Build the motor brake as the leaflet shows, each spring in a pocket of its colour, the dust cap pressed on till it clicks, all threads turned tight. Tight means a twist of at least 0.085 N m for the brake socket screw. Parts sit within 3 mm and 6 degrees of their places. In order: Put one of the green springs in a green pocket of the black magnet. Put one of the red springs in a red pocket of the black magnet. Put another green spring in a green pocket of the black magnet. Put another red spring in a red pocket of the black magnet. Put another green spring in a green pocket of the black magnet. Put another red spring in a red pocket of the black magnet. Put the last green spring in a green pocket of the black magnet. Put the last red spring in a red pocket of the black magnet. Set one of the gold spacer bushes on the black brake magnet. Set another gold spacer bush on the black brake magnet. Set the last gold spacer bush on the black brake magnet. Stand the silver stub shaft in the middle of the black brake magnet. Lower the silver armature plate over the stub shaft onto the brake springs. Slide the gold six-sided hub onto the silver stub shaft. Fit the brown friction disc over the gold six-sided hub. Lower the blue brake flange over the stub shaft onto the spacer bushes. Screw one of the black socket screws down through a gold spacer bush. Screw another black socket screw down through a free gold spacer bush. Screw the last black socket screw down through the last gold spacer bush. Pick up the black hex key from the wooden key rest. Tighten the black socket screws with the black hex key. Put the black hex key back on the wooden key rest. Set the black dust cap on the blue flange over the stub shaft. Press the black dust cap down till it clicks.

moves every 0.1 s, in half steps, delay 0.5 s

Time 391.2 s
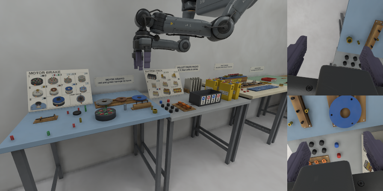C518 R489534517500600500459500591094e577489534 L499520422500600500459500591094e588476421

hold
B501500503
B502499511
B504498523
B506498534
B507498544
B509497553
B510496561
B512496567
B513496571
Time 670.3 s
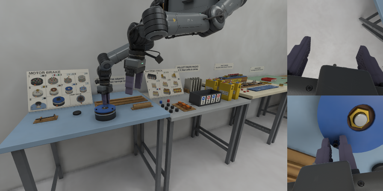C518 R437585458499600499453499412017e503484473 L490540384488599505532499595082e569471406

R500500502500390500500e512530532
R500500500500390502500
R500500500500390502500
R500500500500390500500
R500500500500390500500
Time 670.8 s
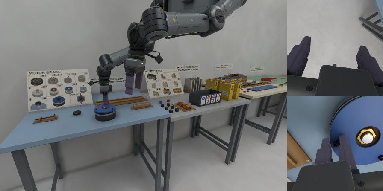C518 R437585458500600499539500408017e506490479 L490541384488599505532499595082e569471406

R500500500500390500500e506528549
R500500500500390500500
R500500502500390500500
R498500500500390500500
R500500500500392502500
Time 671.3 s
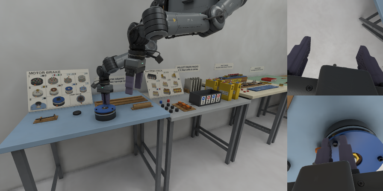C518 R437585459500600500599500489017e508498489 L490540384488599505532499595082e569471406

R500500500500392500500
R500500500500390500500
R498498500498390500500
R500500500498392500500
R500500500500392500500
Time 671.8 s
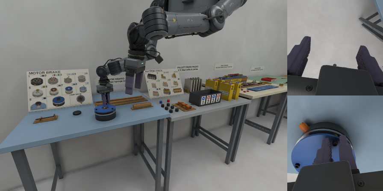C518 R437585459500600500557500582017e508504502 L490541384488599505532499595082e569471406

R500500498500390500500
R500498500500390500500
R500500500500392500500
R500500500500392500500
R498498500500390500500
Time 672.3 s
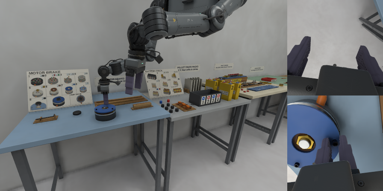C518 R437585459500600500456500590017e507506512 L490541384488599505532499595082e569471406

R500498500500398500500
R500500500500438500500
R502502500500480498500
hold
R500500498
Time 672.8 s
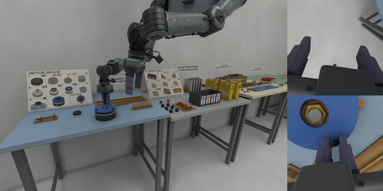C518 R437584459499600500400499506017e501506517 L490541384488599505532499595082e569471405

hold
R498500498
R498500498498500500490
hold
hold
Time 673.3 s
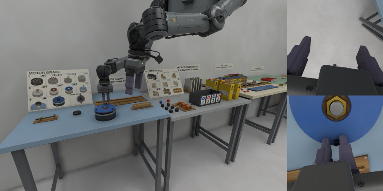C518 R437584459500600500405500467017e498505518 L490541384488599505532499595082e569471406

R500500500
R500500500500508500500
R500500500500548500500
R500500500500590500500
R500500500500606500500
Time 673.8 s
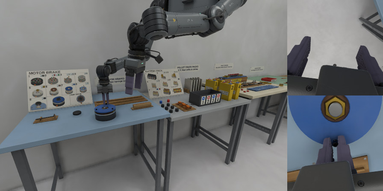C518 R436584458500600499405500467009e498505518 L490541384488599505532499595082e569471406

R500500500500610500500
R500500500500612500500
R500500500498612500500
R500500498498612500500
R500500498498610498500
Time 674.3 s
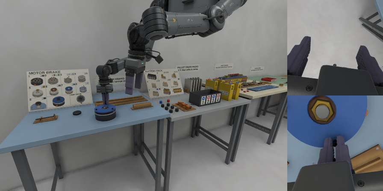C518 R436584458499600499403500523008e503506516 L490541384489599505532499595082e569471406

R500500498498610498500
R500500498500612500500
R500500498500612500500
R500500498498610500500
R500500498498610500500
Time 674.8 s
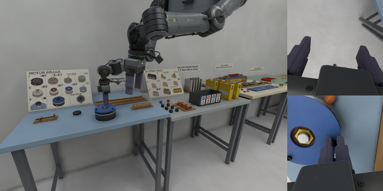C518 R436584459499600500473500596008e507506510 L490541384488599505532499595082e569471406

R500500498498612500500
R500500498498612500500
R500500498498612500500
R498500498498610500500
R498500498498610500500
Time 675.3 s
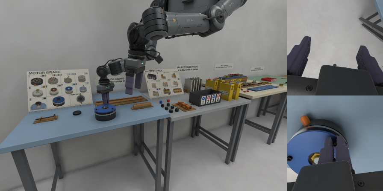C518 R436584459499600500571500570008e508503499 L490541384488599505532499595082e569471406

R498500498500612500500
R498500498500612500500
R498500498498610500500e493476471
R498500498498610500500
R498500498500612500500
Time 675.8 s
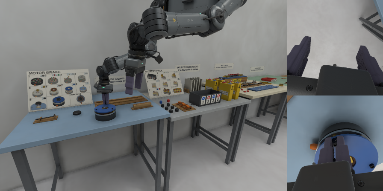C518 R437585459500600500596500472008e507496486 L490541384488599505532499595082e569471406

R498500498500612500500
R498500498500610502500
R498500498500602502509
R498500500498564500500
R498500500498522500500
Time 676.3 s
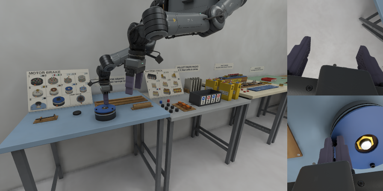C518 R437585459500600500521500402008e505488477 L490541384488599505532499595082e569471406

hold
R500500498500492500500
R498500500500452500500e506516515
R498500500500410500500
R502502502500392500500
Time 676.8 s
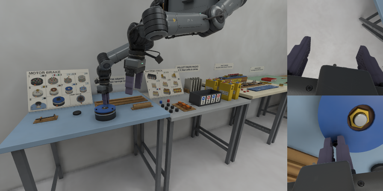C518 R436585459500600500452499412017e503483472 L490541384488599505532499595082e569471406

R500500500500390502500
R500500500500390502500
R500500500500390500500e508528531
R500500500502390500500
R500502500500390500500
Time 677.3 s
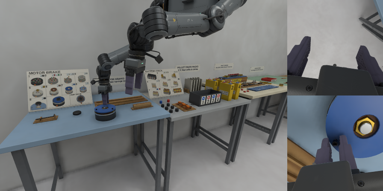C518 R436585458500600499508499400017e504487476 L490541384488599505532499595082e569471406

R500502500500390500500
R500500500500390500500e509528545
R500500500500390500500
R500500502500390500500
R500500500500390500500
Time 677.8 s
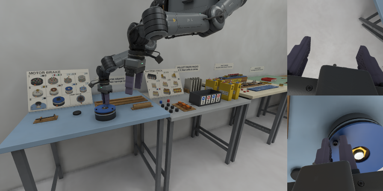C518 R436585458500600500591500458017e507494484 L490541384489599505532499595082e569471406

R500500500500392500500
R500500500498392500500
R500500500498390500500
R500500500500390500500
R498500500500392500500
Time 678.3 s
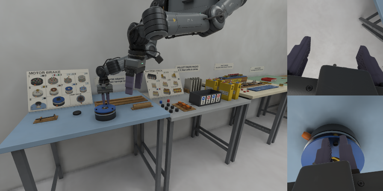C518 R436585458500600500580500560017e508501497 L490541384488599505532499595082e569471406

R498500500500392500500
R500500500500390500500
R500500500498390500500
R500500500498390500500
R500500500500392500500
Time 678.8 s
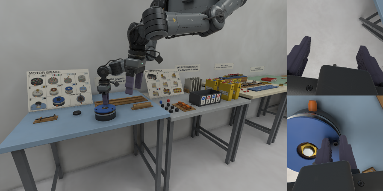C518 R436585458500600500487500599017e507505508 L490541384488599505532499595082e569471406

R500500498500392500500
R498500498500390500500
R500500500500398500500
R500500502500438500500
hold
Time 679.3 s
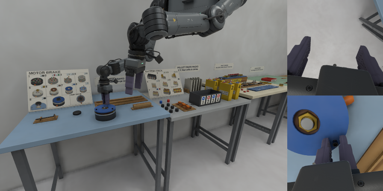C518 R436585459499600500407499536017e504506515 L490541384488599505532499595082e569471406

R502500498
hold
R500500500500500500490
hold
hold
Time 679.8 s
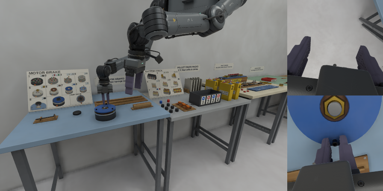C518 R436585459499600500406499467017e498505518 L490541384488599505532499595082e569471406

hold
hold
hold
R500500500500508500500
R500500500500548500497
R500500500498590500500
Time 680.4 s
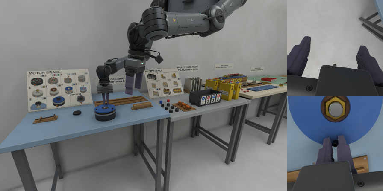C518 R436585458499600500406499467009e498505518 L490541384488599505532499595082e569471406

R500500498498606500500
R500500498500610498500
R500500498500612498500
R500500498498612500500
R500500498498612500500
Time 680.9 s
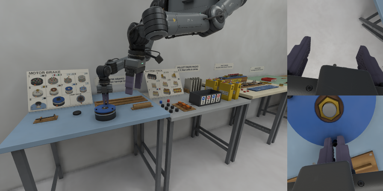C518 R436585459499600499400499502009e501506517 L490541384488599505532499595082e569471406

R500500498498612500500
R500500498498612500500
R500500498498610500500
R500502498498610500500
R500502498498612500500
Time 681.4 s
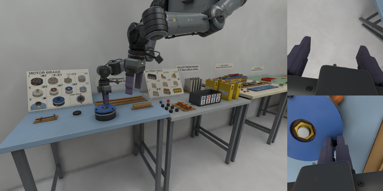C518 R436585459500600500453500588009e506506511 L490541384489599505532499595082e569471406

R500502498498612498500
R500502498498612500500
R500502498498612500500
R498502498498610500500
R498502498500610500500
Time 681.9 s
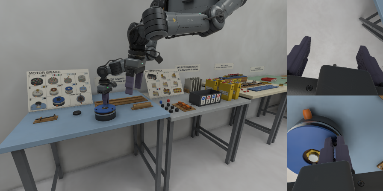C518 R436585459499600500555501584008e508503501 L490541384488599505532499595082e569471406

R498502498500612500500
R498502498498612500500e494476463
R498502498498612500500
R498502498498612502500
R498502498500610502500
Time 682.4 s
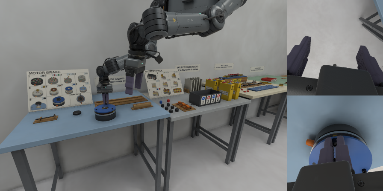C518 R436585459500600500600500493008e507497487 L490541384488599505532499595082e569471406

R498502498500610500500
R498502498498610500500
R498502498498612502500e492480481
R498502498500604500509
R498502498500564500500
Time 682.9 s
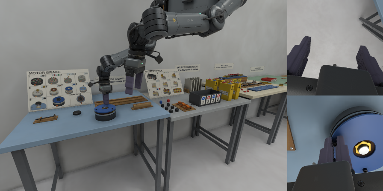C518 R437585459500600500542500409008e505489478 L490541384488599505532499595082e569471406

hold
R498502500498504502500
hold
R500500500500500500500
R500500500500492500500
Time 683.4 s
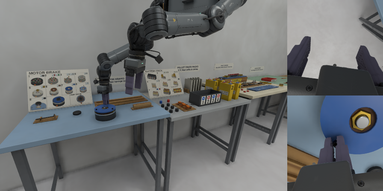C518 R437585459500600500454500411008e503483472 L490541384488599505532499595082e569471406

R498500500500452500500
R500500502500410500500
R500500500500394500500
R500500500500390502500
R500500500500388502500e515530530
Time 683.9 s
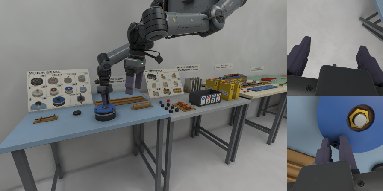C518 R436585458500600499455499411017e503484472 L490540384488599505532499595082e569471405

R500500500502390500500
R500500500502390500500
R498500498500390500500
R500502500500390500500e509530541
R500500500500390500500
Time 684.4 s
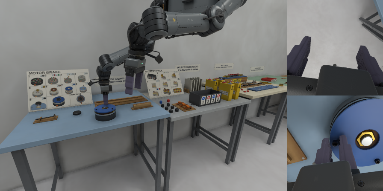C518 R436585458499600499548500413017e506490478 L490540384488599505532499595082e569471406

R502500502500390500500
R500500500498392500500
R500502500498392500500
R498500500500390500500
R500500500500390500500
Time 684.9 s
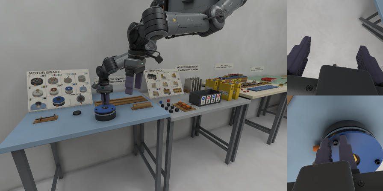C518 R436585458500600500600500500017e507497489 L490541384488599505532499595082e569471406

R500500500500390500500
R500500500500390500500
R498500500500392500500
R498500500498392500500
R500500500498392500500
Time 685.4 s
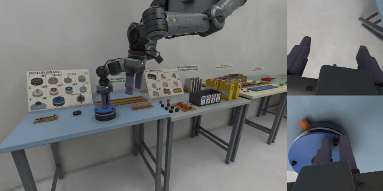C518 R436585458500600500548500588017e508503501 L490540384488599505532499595082e569471406

R500500500500390500500
R500500500500390500500
R500500500500392500500
R500500500500390500500
R500500500500390500500
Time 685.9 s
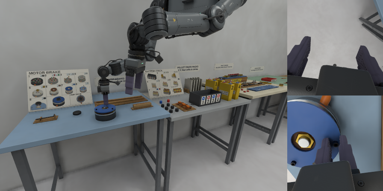C518 R436585458500600500447500585017e506506511 L490541384488599505532499595082e569471406

R500500500500398500500
R500500500500438500500
R500500498498480498500
hold
hold
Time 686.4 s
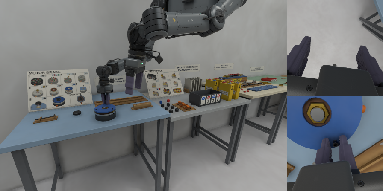C518 R436585458499600500400499495017e501505517 L490541384488599505532499595082e569471406

hold
R500500500500500500490
hold
hold
hold
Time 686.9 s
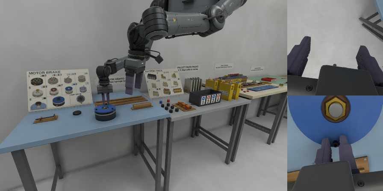C518 R436585458500600499406500467017e498505517 L490541384488599505532499595082e569471406

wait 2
R500498500500508500500
R500498500500548500497
R500500500500590500504
R500500500500608500500
R500500500500612500500
R500500500498612500500
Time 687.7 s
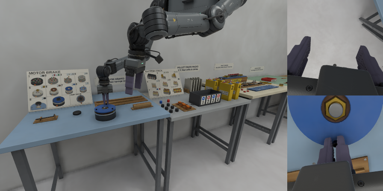C518 R436585458500600499405500468009e498505517 L490541384488599505532499595082e569471406

R500500500498610500500
R500500500498610500500
R500500500498612498500
R500500498498612498500
R500500498498612500500
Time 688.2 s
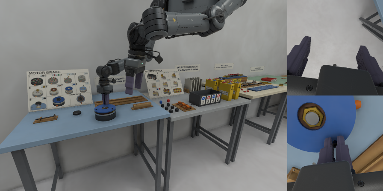C518 R436585458499600500415499553009e505506513 L490541384488599505532499595082e569471406

R500500498500612500500
R500500498498612500500
R500500498498612500500
R500500498498612500500
R500500498498612500500
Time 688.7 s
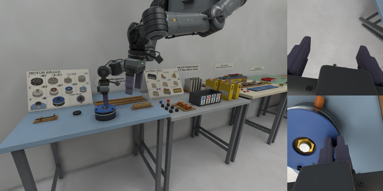C518 R436585459500600500504500600009e508505505 L490541384488599505532499595082e569471406

R500500498498612500500
R500500498498610500500
R498500498498610500500
R498498498500612500500e492474463
R498498498500612500500
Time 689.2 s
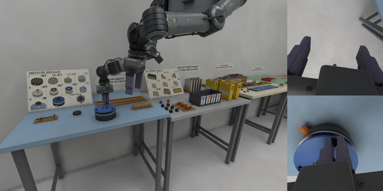C518 R436585459499600500590501544009e508500493 L490541384488599505532499595082e569471406

R498498498498612500500
R498498498498612500500
R498498498500612500500
R498498498500610500500
R498498500500610500500e492480481
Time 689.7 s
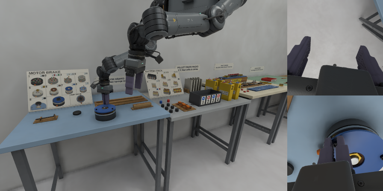C518 R437585459500600500582500443009e506492481 L490541384489599505532499595082e569471406

R498498500498604500510
R498498500500564500508
R498498500500520500500
hold
R500500500500492500500
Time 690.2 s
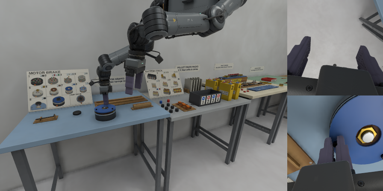C518 R437585459500600500490500400009e503485474 L490541384488599505532499595082e569471406

R502502500500454500500
R500500500500410500500
R500500500500392502500
R500500500500390502500
R502502500502390500500
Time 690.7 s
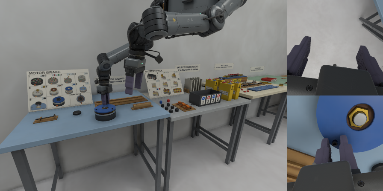C518 R436585459500600499453499411017e502484472 L490541384488599505532499595082e569471406

R500500500502390500500e508528533
R500500500500390500500
R502502500500390500500
R500500500500390500500
R498500500500390500500
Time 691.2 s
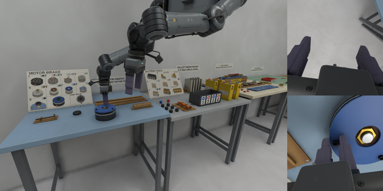C518 R436585458499600499538500408017e505489478 L490541384489599505532499595082e569471406

R498500500500390500500e506530547
R500500500500390500500
R502500502500390500500
R500500500500392500500
R500500500500392500500
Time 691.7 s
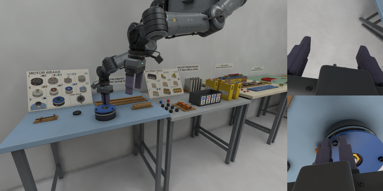C518 R436585458499600500599501489017e507497488 L490541384488599505532499595082e569471406

R498500500498390500500
R498500500498390500500
R500500500500390500500
R500500500500392500500
R500500500500392500500
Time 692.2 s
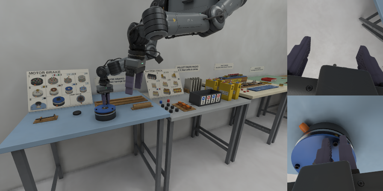C518 R436585458499600500558500582017e508504501 L490541384488599505532499595082e569471406

R500500500500392500500
R500500500500390500500
R500500498500390500500
R500500500500392500500
R500500500500392500500
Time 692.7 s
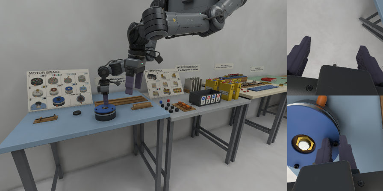C518 R436585458499600500456500590017e506506511 L490541384488599505532499595082e569471406

R500502500500398498500
R500500500500438498500
R500498498498480500500
hold
hold
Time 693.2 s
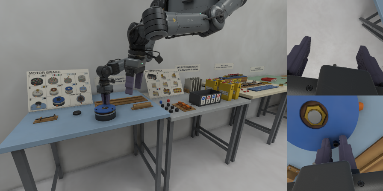C518 R436585458499600500400499506017e501506517 L490541384488599505532499595082e569471405

R498500500500500500483
hold
hold
hold
hold
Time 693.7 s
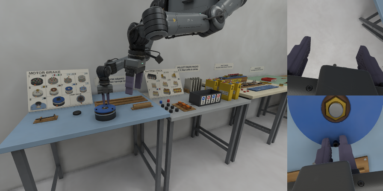C518 R437585458499600499406499467017e498505518 L490541384488599505532499595082e569471406

R500500500
R500500500500508500500
R500500500500548500500
R500500500500590500500
R500500500500608500500
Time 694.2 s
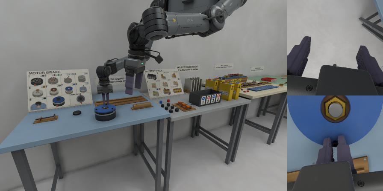C518 R436585458499600499406499467009e498505518 L490541384488599505532499595082e569471406

R500500500498610500500
R500500500498612500500
R500500500498612498500
R500500498498612498500
R500500498498612500500
